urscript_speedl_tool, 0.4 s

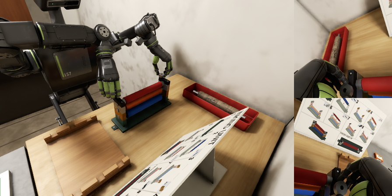R -121 336 483, 0 100 0, 34 0 -94, 19, tips 13 33 123, 23 69 125, 3 64 124, -13 63 121, -27 65 109. L 81 333 659, -1 100 1, -95 -1 32, 19, tips 17 -32 123, 23 -68 125, 4 -65 124, -12 -61 122, -27 -63 109. Base. Camera 1321, 2 60 80, 100 -3 0

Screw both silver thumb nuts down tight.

speedl(in_tool([0.002, 0.004, 0.004, -0.01, 0.01, 1.89]), a=5) # right
rq_move(236) # right
set_thumb([-0.005, -0.064, 0.029]) # right
set_index([0.002, 0.037, 0.012]) # right
set_middle([0.000, 0.015, 0.005]) # right
set_ring([0.000, 0.000, 0.000]) # right
set_little([0.000, 0.000, 0.000]) # right
speedl(in_tool([-0.002, 0.002, 0.001, -0.02, 0.00, 1.87]), a=5) # left
rq_move(237) # left
set_thumb([-0.008, 0.072, 0.038]) # left
set_index([0.003, -0.042, 0.019]) # left
set_middle([-0.001, -0.020, 0.010]) # left
set_ring([0.000, 0.000, 0.000]) # left
set_little([0.000, 0.000, 0.000]) # left
set_base([0.000, 0.000, 0.000])
